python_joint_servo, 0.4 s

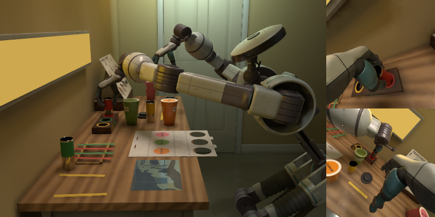R joints 141 86 -64 120 -85 90 -154, 578 -430 1111, 0 0 -100, 98 17 0, 119, tips 21 -14 152, 30 130 154, 6 130 155. L joints 140 -11 -93 54 66 -87 81, 889 -290 955, -1 1 -100, -96 -27 0, 37, tips 21 -27 153, 34 -85 155, 9 -85 154. Torso joints 248. Base. Camera 578 1408 1359, 0 -97 -25, -100 0 -1
right.servo_j([2.453, 1.493, -1.119, 2.088, -1.489, 1.564, -2.693])
right.gripper.move(0.119)
right.move_thumb(0.021, -0.014, 0.152)
right.move_index(0.030, 0.130, 0.154)
right.move_middle(0.006, 0.130, 0.155)
left.servo_j([2.439, -0.196, -1.622, 0.948, 1.154, -1.523, 1.408])
left.gripper.move(0.037)
left.move_thumb(0.021, -0.027, 0.153)
left.move_index(0.034, -0.085, 0.155)
left.move_middle(0.009, -0.085, 0.154)
torso.move(0.248)
base.move(0.000, 0.000, 0.000)

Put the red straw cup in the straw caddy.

right.servo_j([2.452, 1.493, -1.120, 2.087, -1.490, 1.563, -2.694])
left.servo_j([2.433, -0.197, -1.622, 0.947, 1.148, -1.522, 1.408])
left.gripper.move(0.023)
left.move_thumb(0.023, -0.046, 0.149)
left.move_index(0.032, -0.075, 0.152)
left.move_middle(0.008, -0.078, 0.152)
